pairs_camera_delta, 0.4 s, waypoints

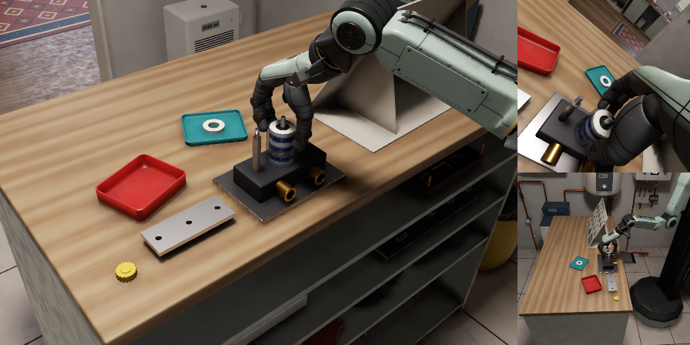R 41 -71 927, -2 79 62, -63 -49 60, 59, tips 19 17 149, 31 95 150, 8 95 150, -13 48 80. Camera 628, 2 -78 -62

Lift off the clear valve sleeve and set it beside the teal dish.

position x=+0 y=+0 z=+0 grip=-26 thumb thumb_x=+0 thumb_y=+6 thumb_z=-1 index index_x=+0 index_y=-7 index_z=-1 middle middle_x=+0 middle_y=-7 middle_z=-1 ring ring_x=+0 ring_y=+0 ring_z=+0
